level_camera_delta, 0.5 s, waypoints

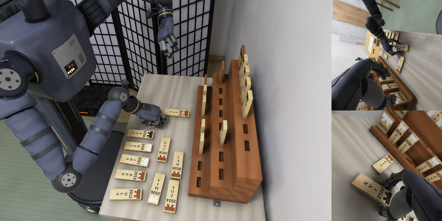R -94 770 600, 1 100 2, 99 -1 11, 44, tips 15 17 124, 24 76 125, 6 76 125, -10 40 66, -22 39 60. L 5 588 847, 48 84 -24, 45 0 89, 44, tips 15 -17 124, 24 -76 125, 7 -76 125, -9 -40 66, -21 -39 59. Base. Camera 1585, -4 76 65, 100 5 0

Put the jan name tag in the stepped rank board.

R500500499500500499481t500509500i500492500m500492500r500500500l501500500 L500500500t500500500i500500500m500500500r500500499l500500500 B500500500
